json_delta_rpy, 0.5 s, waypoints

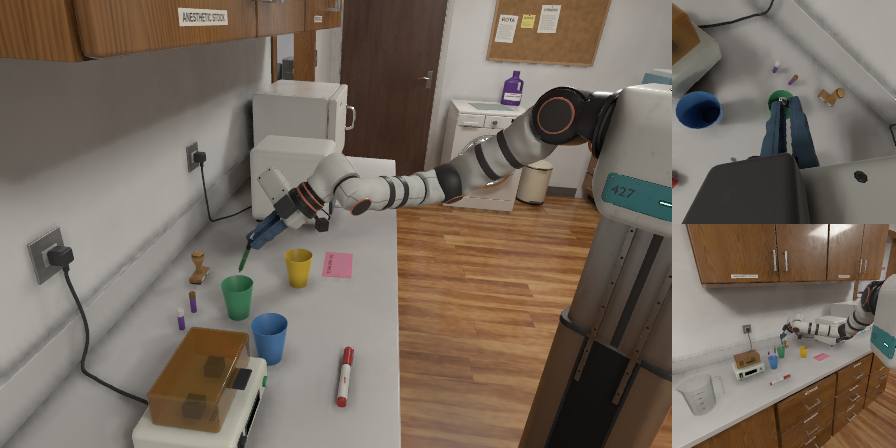R 518 -503 192, 66 -36 -66, 3 -87 50, 8. Camera 883 182 600, -58 -70 -43, -78 62 5

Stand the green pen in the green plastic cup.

{"arm": {"position": {"x": 14.6, "y": -0.7, "z": 3.8}, "rotation": {"roll": 9.5, "pitch": -2.4, "yaw": -5.7}, "grip": 0.00}}
